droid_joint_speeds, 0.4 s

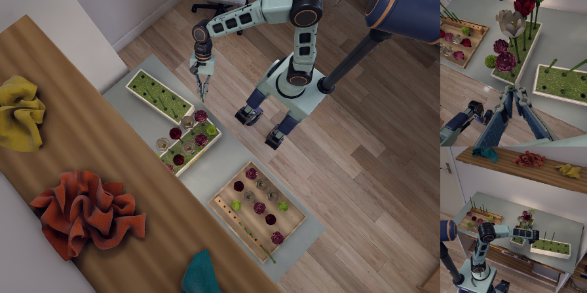R joints 61 10 6 112 34 61 -105, 381 -262 242, 42 27 -86, 54 -84 0, 7. Torso joints 302. Base. Camera 647 80 1260, -13 -12 -98, -66 75 0

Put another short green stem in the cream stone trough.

[-0.09, 0.35, -0.07, -0.09, 0.18, -0.58, 0.40, 1.00, 0.000, 0.000, 0.000, 0.000]
